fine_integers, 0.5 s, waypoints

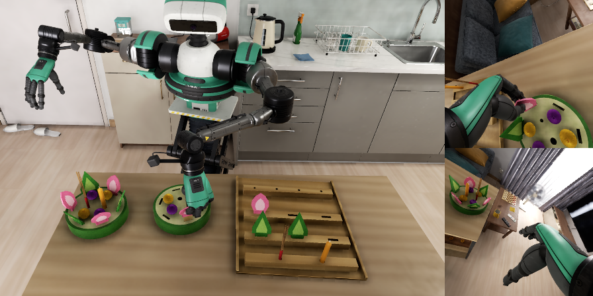R 392 -438 1092, 0 0 -100, 100 0 0, 96, tips 15 -12 123, 21 106 124, 4 106 125, -13 107 122, -28 104 102. L 606 160 936, -27 -21 -94, -75 -57 34, 0, tips 15 -37 124, 24 -53 126, 6 -53 125, -10 -42 57, -22 -41 52. Base. Camera 1191 392 1630, -78 -19 -60, -26 96 3
39240,-43816,109232,-22184,-22186,-3,9600,1495,-1204,12306,2111,10565,12424,395,10633,12532,-1254,10668,12163,-2814,10436,10223,60606,15999,93572,25273,-12561,-2202,39,1495,-3719,12399,2383,-5252,12556,598,-5264,12544,-997,-4248,5737,-2159,-4071,5230,0,0,0

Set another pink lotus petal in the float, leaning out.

39235,-43804,109237,-22183,-22184,-5,9600,1492,-1200,12307,2112,10562,12425,393,10631,12533,-1256,10666,12164,-2815,10434,10224,60531,16008,92576,25266,-12559,-2211,0,1495,-4018,12299,2383,-5052,12456,598,-5064,12444,-1025,-4187,5752,-2121,-4060,5284,1,0,-2
